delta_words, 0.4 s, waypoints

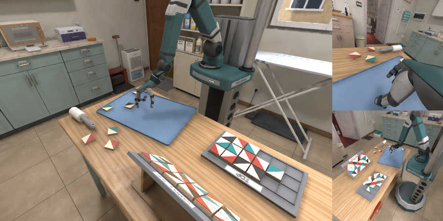R -119 479 724, 1 90 -44, -100 5 7, 39, tips 15 9 124, 15 84 126, 6 44 74. Base. Camera 554, 0 58 82, 100 1 0

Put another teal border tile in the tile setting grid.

R left 143 down 2 away 82 tipnear 13 cw 25 tipleft 6 open 1t500500500i500500500m500500500 B500500500
